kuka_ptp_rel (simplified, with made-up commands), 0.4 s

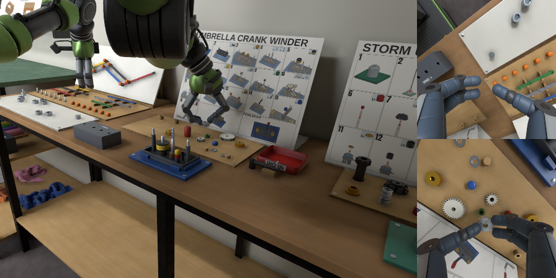R joints -33 25 66 -39 -83 -98, 578 23 47, 0 0 -100, -70 72 0, 15, tips 0 -17 129, 12 15 130, -12 15 130. L joints 17 -4 113 -22 -76 -146, 460 377 109, 0 0 -100, 62 78 0, 17, tips 0 18 129, 12 -17 131, -12 -17 131. Torso joints 640. Base. Camera -50 -405 302, 78 51 -37, 56 -83 5

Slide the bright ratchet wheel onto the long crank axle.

R: PTP_REL {A1 -3.01, A2 -12.60, A3 21.15, A4 3.49, A5 1.04, A6 -15.41}
R: GRIP(0.3)
R: SET_thumb({thumb_x 0.0, thumb_y 1.1, thumb_z -0.4})
L: PTP_REL {A1 -0.01, A2 0.08, A3 -0.12, A4 -0.01, A5 0.01, A6 0.02}
L: GRIP(16.6)
